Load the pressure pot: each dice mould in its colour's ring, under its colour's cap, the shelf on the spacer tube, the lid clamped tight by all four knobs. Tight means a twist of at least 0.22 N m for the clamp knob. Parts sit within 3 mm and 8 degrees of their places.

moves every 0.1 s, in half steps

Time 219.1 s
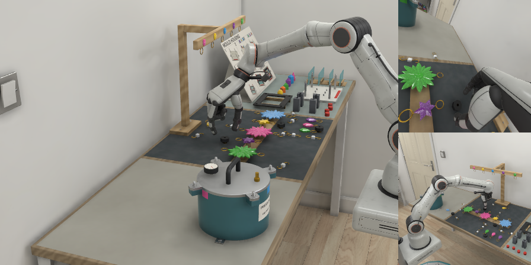C521 R521680715500600500408500462038t521525676i522607678m508562606r486557594l470556585e617583661

hold
hold
R500518498t501506500i500494500
R500536498t501511500i500489500
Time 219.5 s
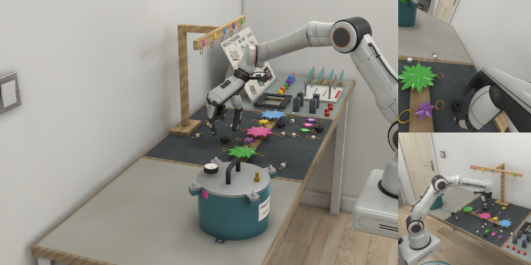C521 R521681715500600500408500462036t521526676i522606678m508562606r486557594l470556585e616583662

R500540498t500512500i499488500
R500528498500500502500t500510501i500487500
R500516498t499509501i500489500
Rt500508500i500494500
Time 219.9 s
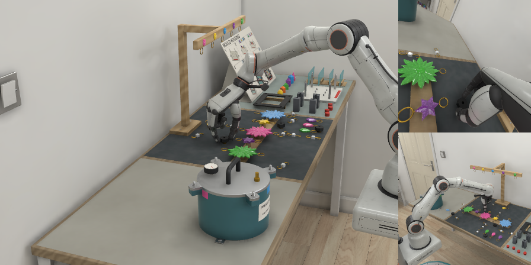C521 R521688715500600499408500462018t521538677i522593679m509562606r486557594l470556585e615585663

R502498498t500500499
Rt501506498i501491498m500500498r500500498l500500499
Rt501512496i502484495m500499495r500500496l500500496
Rt502519495i503480494r500500496l501500496
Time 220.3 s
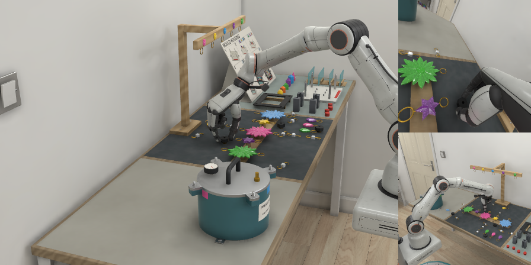C521 R521688715500600500408500462014t521540677i522589678m509562604r486557593l470556583e615585663

Ri503482494m500500495r500500496l501501496
Rt501520495i503482494m500500495r500500496l501501496
Rr500500496
Rm500500496r500501496l501501497
